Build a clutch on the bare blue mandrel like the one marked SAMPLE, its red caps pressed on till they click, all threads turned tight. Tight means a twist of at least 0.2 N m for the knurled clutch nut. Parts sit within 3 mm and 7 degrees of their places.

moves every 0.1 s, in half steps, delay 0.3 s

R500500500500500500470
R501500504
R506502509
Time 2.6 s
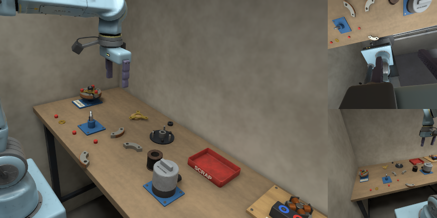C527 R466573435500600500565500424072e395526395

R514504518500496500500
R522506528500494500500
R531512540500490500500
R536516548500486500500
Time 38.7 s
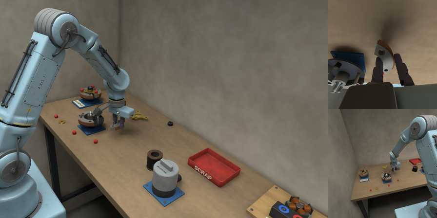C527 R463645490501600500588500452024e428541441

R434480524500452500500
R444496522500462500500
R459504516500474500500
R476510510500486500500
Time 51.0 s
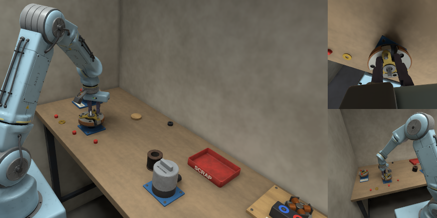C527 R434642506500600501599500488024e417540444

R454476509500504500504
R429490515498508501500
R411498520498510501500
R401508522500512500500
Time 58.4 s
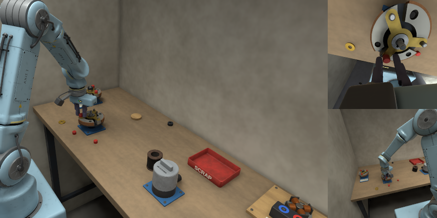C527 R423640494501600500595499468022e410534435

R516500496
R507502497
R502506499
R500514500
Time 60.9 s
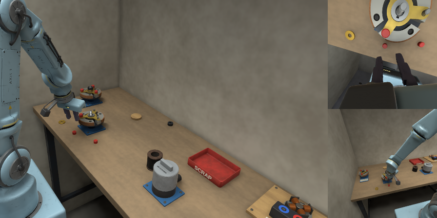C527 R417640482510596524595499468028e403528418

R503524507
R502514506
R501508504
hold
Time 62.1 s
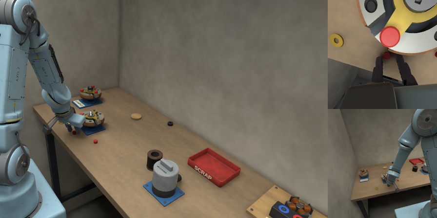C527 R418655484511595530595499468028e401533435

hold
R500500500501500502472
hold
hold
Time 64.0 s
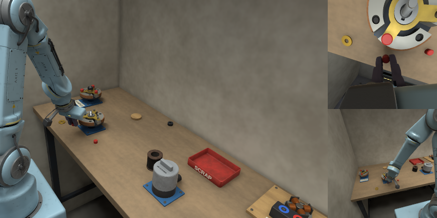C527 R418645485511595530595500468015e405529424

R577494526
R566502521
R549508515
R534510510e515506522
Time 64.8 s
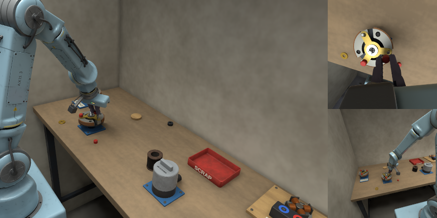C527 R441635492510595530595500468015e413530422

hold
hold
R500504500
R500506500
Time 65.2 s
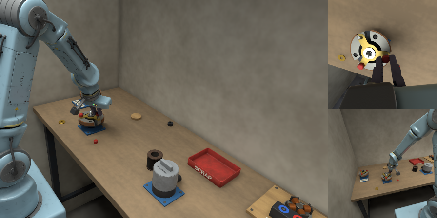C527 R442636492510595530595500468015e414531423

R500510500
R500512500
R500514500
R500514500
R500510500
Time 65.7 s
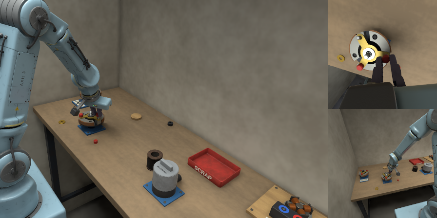C527 R442638492510595530595500468015e415531424

hold
hold
R500502500500500500510
R500502500500500500507
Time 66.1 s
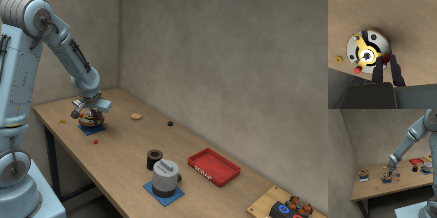C527 R442640492511595530595500468015e416532426

hold
hold
hold
R498496501
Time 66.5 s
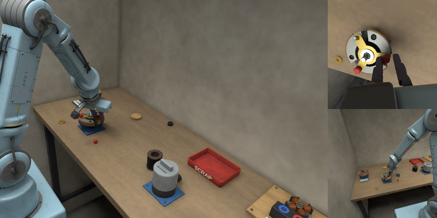C527 R442641492511595530595500468022e416532426

R498492501
R498482501
R500478500498500501478
R501484497489500504500
R506496498477500507500
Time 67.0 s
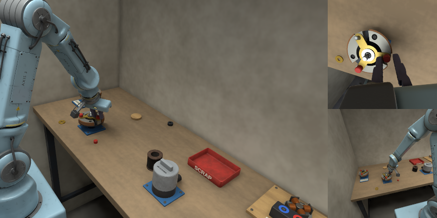C527 R442639492511595530595500468022e415531426

R506502500473500508500
R506502500473500508500
R507502497473500508500
R506502498475500508500
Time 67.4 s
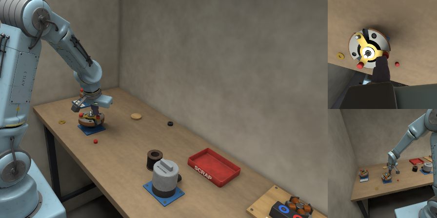C527 R442637492507598519595500469000e415531426

R504502499484500504500
R500504500
R500510500
R500514500
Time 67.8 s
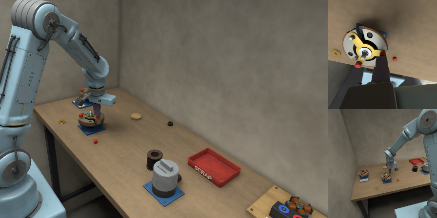C527 R444637491501600501595500468000e419534432

R500516500
R500524500
R500528500
R499534498
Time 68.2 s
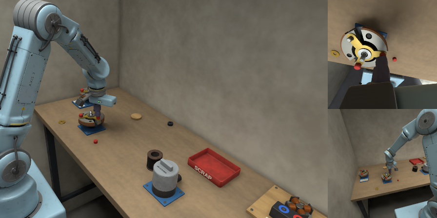C527 R444638491501600501595499468000e419535434

hold
R499534498
hold
hold
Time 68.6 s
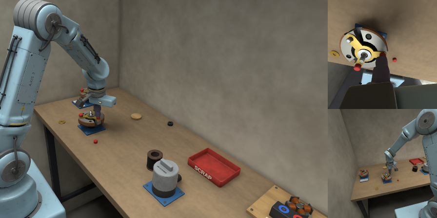C527 R444638491501600501595499468000e420535434

R499528498
R499520498
R499502498
R499484496
R498472479
R498474456500500500528
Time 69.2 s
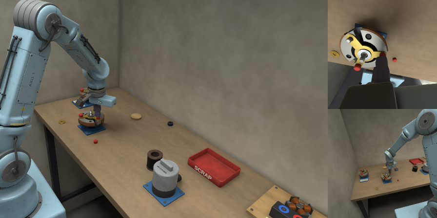C527 R444638491501600501595499468000e419535434

R498502434
R498532423
R498552434
R497560454
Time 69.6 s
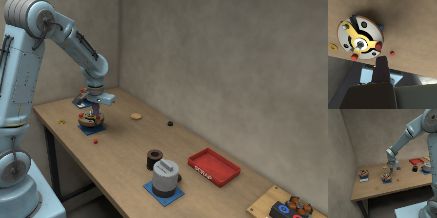C527 R443634485501600500595499468001e417533428

R499558477
R500544489
R500530496
R499520498
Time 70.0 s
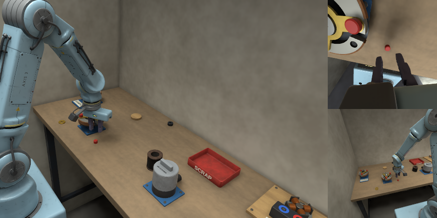C527 R442646472501600500595499468028e417532425

R500512500
hold
hold
R500500500
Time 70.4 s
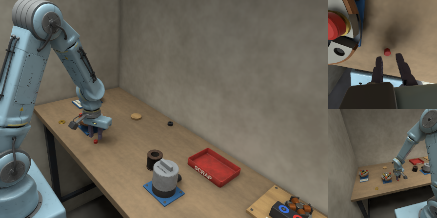C527 R442652471501600500595499468028e421534430

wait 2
R500508500
R502516499
R504520499
R504522499
R502516499
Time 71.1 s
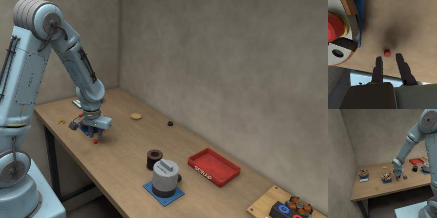C527 R442653471501600500595499468028e421534431

R502508499
hold
hold
R500500500501500502472
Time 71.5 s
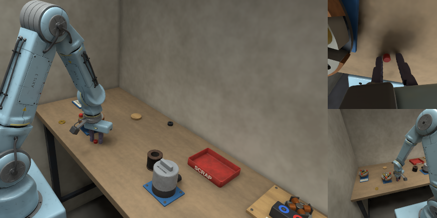C527 R443657471501600500595499468028e423536434

hold
hold
hold
hold
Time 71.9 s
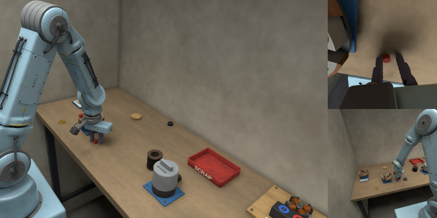C527 R443657471500600500595500468026e424536433

hold
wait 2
R500494500
R500486500
R500476500
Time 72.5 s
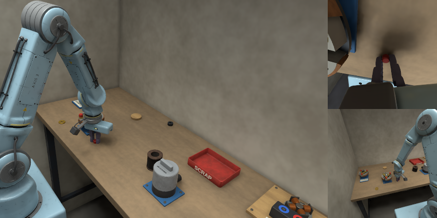C527 R443657471500600501595500468015e424536433

R501464502
R500448504500498500500
R496438512500494500500
R492434529500490500500
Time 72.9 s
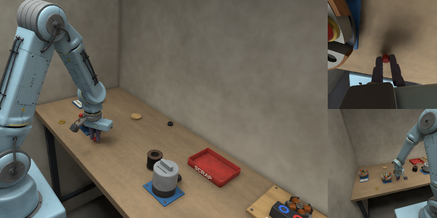C527 R443653471500600501595500468015e423535431

R489434547498486501500
R482440569498484501500
R478456582500484500500
R477476589500486500500
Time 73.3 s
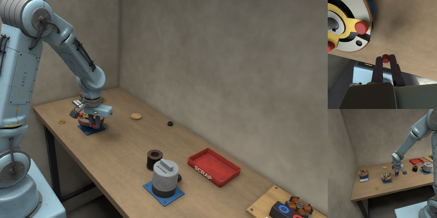C527 R442639476500600501596500474015e417531424

R477490589501486502500
R478504582501486502500
R483514565502490499500
R488520546502494499500
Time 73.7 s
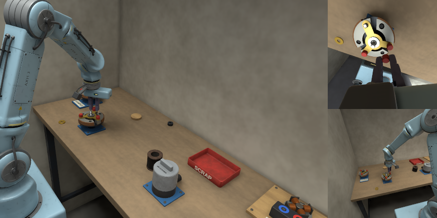C527 R438631494500600500599500485015e416533429

R492522529500494500500
R497520514
R498516505
hold
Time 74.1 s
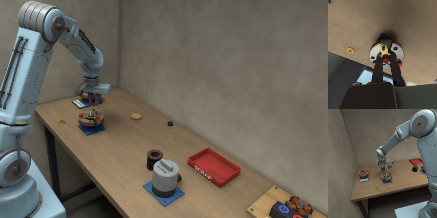C527 R434634507500600500600500492015e419538440

R500504500
hold
hold
hold
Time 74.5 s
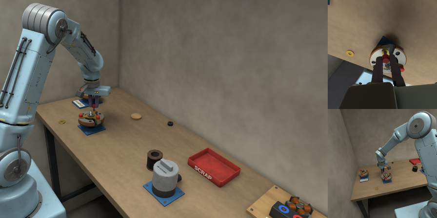C527 R434636508500600500600500493015e420539442

R500502500
R500506500502500499500
R500508500
R499510498
R499514498
R500514500
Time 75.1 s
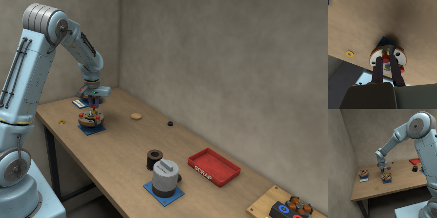C527 R434637508500600501600500493015e420539443

R500508500
R500504500
hold
hold
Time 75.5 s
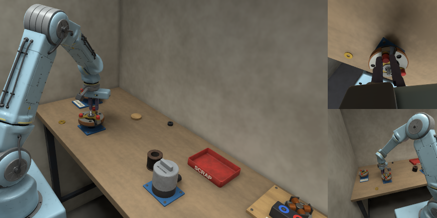C527 R434640508500600501600500493015e420540444

R500502500500500500510
R500502500500500500507
hold
hold
R500498500
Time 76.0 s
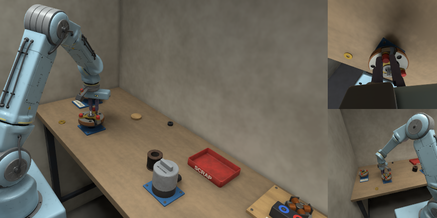C527 R434640508500600501600500493015e420540444

R498494501
R498488501
R498480501
R504482500500500500478
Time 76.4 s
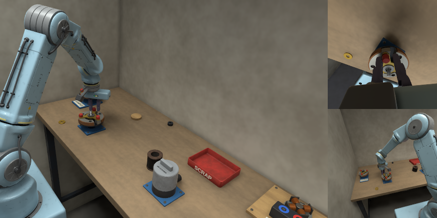C527 R434640508500600501600500493022e420540444

R513490499
R513500499
R506502500
R502506499
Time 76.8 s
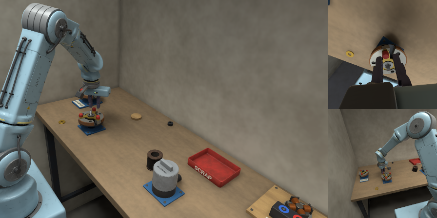C527 R434637508500600501600500493020e420539442

R502512499
R500518500
R500518500
R500526500
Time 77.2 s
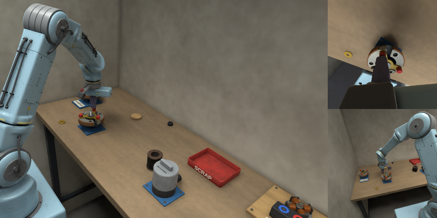C527 R436638508500600501600500493000e421539443

R500532500
R500534500
hold
hold
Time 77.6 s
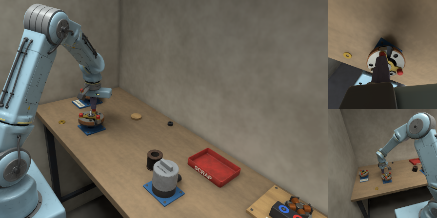C527 R436638508500600502600500493000e421540443

R500528500
R500518500
R500502500
R497484499
R484466498
R464460497500500500540
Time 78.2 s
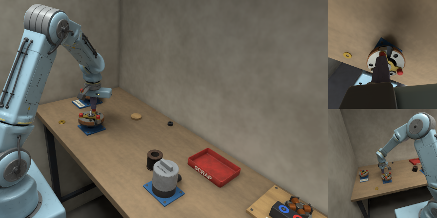C527 R436638508500600501600500493000e421540443

R437472497499500498540
R414488495499500498540
R403506493500500500532
R403520493
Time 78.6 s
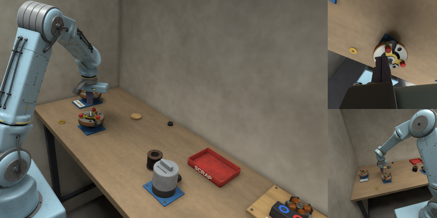C527 R430632507500600501600500493004e418538440

R405538494
R416550494
R436560495
R455560496
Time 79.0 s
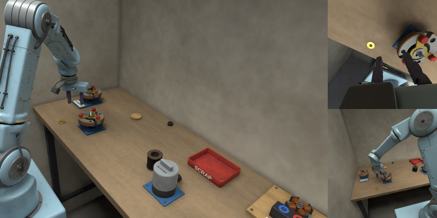C527 R409634506501600501600499493042e410536439

R478552498
R489542500
R497528499
R497518499
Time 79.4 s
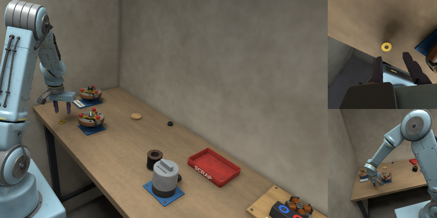C527 R396647506501600501600499493042e405539446

R500508500
R501504502
hold
R500500500
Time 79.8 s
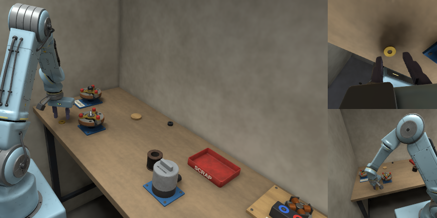C527 R395652506501600501600499493042e405541451

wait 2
R500508500
R502514499498500501500
R502522499
R502522499
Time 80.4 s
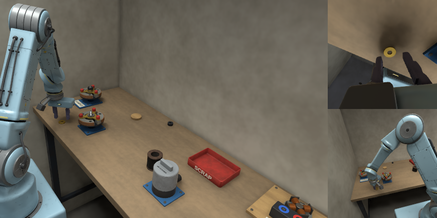C527 R396653506501600501600499493042e405542451

R502516499
R504508499
hold
hold
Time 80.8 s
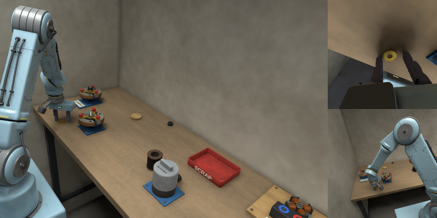C527 R396657506500600500600500493042e405543454

R500500500500500500460
R500500500500500500460
R498500501500500500460
R498500501500500500466
